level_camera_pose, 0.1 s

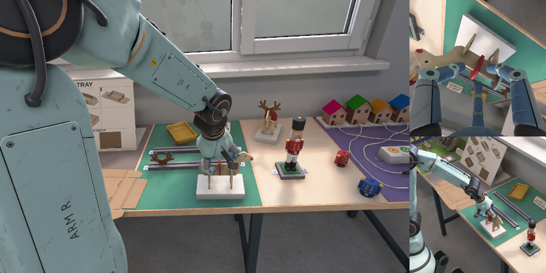R 16 419 521, 7 93 37, -100 5 6, 43, tips 0 -35 146, 23 14 146, -23 14 146. Base. Camera 537, -3 53 85, 100 5 0
R504605380507593537400505506043t500500500i500500500m500500500 B500500500

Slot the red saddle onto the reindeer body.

R503601380508592537400506506046t500496501i501500501m499501500
